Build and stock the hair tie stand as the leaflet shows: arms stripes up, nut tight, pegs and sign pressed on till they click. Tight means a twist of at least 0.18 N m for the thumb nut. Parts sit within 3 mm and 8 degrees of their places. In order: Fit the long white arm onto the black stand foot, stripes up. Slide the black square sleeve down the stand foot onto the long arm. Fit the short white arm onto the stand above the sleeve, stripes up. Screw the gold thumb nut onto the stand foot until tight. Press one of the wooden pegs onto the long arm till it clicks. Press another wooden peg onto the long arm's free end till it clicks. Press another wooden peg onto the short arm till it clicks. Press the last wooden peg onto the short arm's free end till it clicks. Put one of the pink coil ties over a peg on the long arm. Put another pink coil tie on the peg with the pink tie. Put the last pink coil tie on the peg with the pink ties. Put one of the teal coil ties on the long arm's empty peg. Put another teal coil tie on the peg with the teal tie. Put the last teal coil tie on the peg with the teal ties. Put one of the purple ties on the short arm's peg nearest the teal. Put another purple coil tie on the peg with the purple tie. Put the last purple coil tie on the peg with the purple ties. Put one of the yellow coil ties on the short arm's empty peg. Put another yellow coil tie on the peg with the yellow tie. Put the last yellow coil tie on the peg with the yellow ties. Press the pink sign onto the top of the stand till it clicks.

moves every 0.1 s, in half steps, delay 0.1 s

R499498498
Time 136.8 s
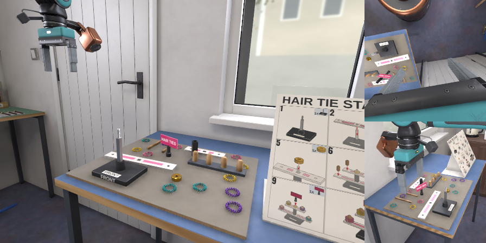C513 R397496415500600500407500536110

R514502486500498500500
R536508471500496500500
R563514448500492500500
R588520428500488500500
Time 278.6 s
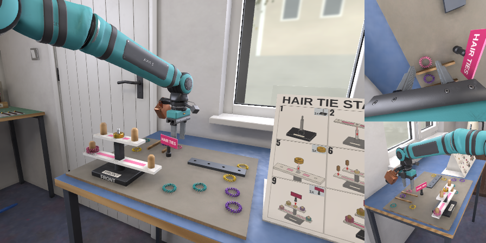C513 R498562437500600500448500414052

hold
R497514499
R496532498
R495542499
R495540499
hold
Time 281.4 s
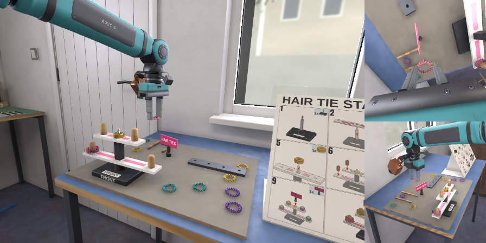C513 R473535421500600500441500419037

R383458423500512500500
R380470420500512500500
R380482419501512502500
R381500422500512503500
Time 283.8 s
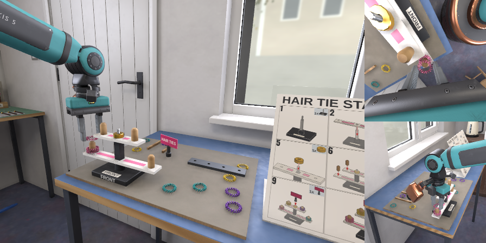C513 R430547393500600500430500429037

R500538500
R500534500
R499520499
hold
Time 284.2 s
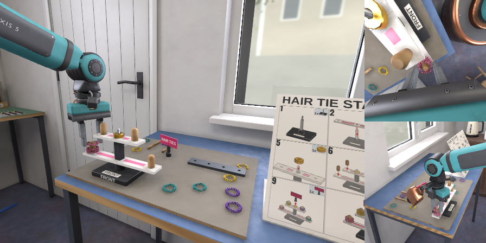C513 R430552393500600500430500429037

hold
hold
R499498499500500500510
R499498499500500500508
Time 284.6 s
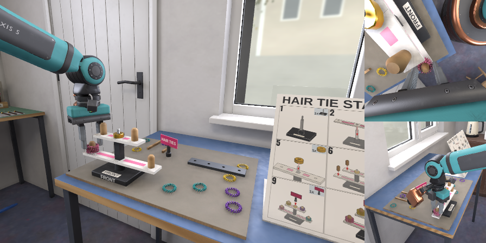C513 R430554393500600500430500429037

hold
hold
R500494500
R500470500
R500440500
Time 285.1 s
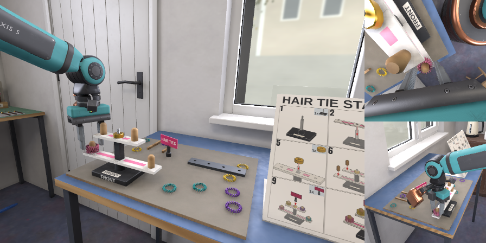C513 R430553393500600500430500429045

R501408496500502500500
R506390494500504500507
R523386489500510500500
R545392483500518500500
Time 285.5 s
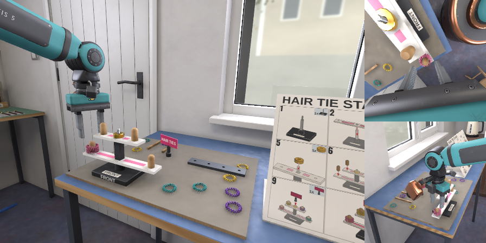C513 R430542393500600500429500429053

R578408472500530500500
R603426463500540500500
R622448457500548500500
R629468453500552500500
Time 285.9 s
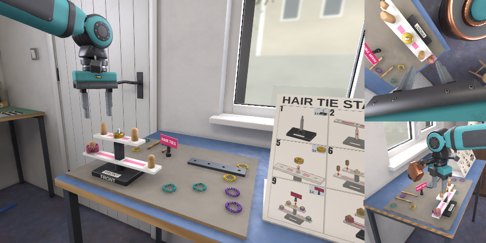C513 R440527389500600501421500439052

R632484453498554499500
R634498453498554499500
R635510452498552499500
R636520451499552497500
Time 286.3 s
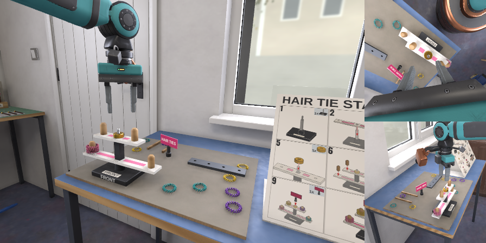C513 R460523383499600501407500464052

R636528451499552498500
R634538452498554498500
R633548452498554498500
R632560452500552498500
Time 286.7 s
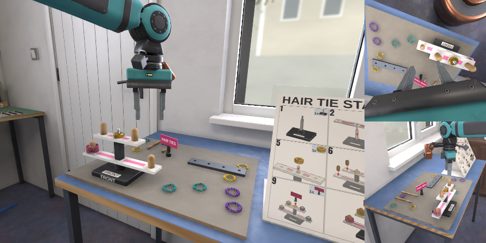C513 R482527375499600500400499492052

R628572455500550498500
R620584458500548498500
R604600464498542498500
R587610468498534498500
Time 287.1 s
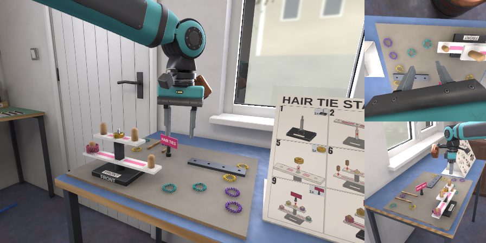C513 R502537368499600501402499520052

R560610478499524498500
R535602485
R514582493
R503558497
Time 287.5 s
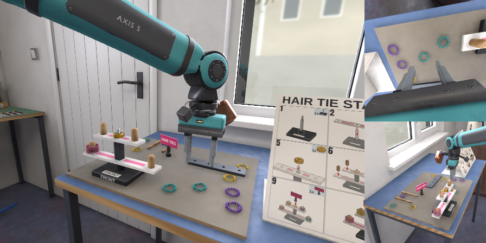C513 R514554365499600500406499535052

R500534500
hold
R497504499
hold
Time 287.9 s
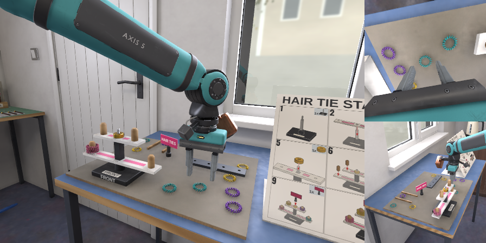C513 R514562364500600500407500536052

hold
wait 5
R497514499
R497532499
R497542499
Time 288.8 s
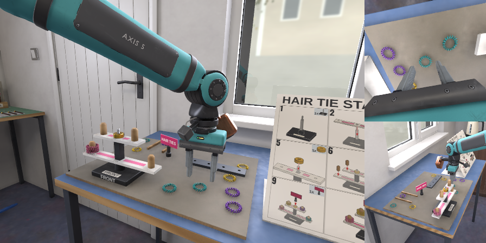C513 R514562364500600500407500536052

R497538499
R497524499
hold
hold
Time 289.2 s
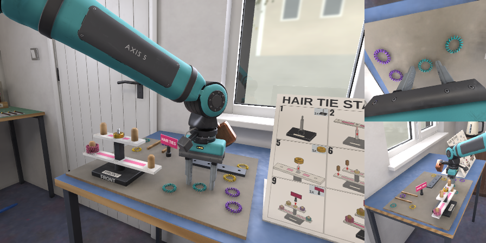C513 R514569364500600500407500536052

hold
hold
R499498498500502500481
hold
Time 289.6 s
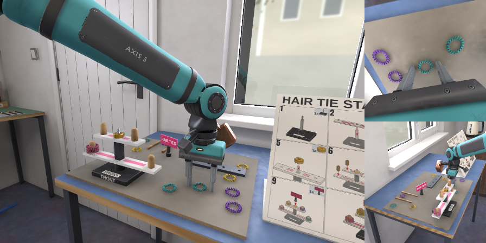C513 R514569364500600500407500536051

hold
hold
R496482500
R494454500500502500500
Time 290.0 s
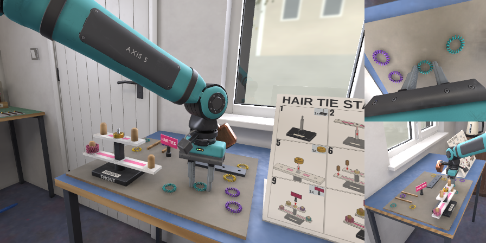C513 R514569364500600500407500536038

R486424501500510500500
R475404503500522500500
R463402504500534500500
R455412507500542500500
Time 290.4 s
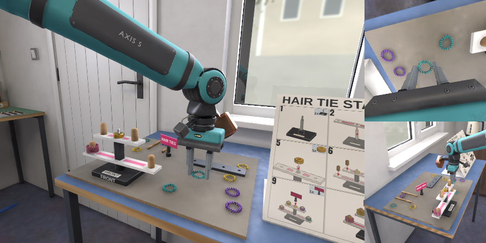C513 R512559364500600500409500542038

R449428505500548500500
R446444506500550500500
R444456506500552500500
R443466509500552500500
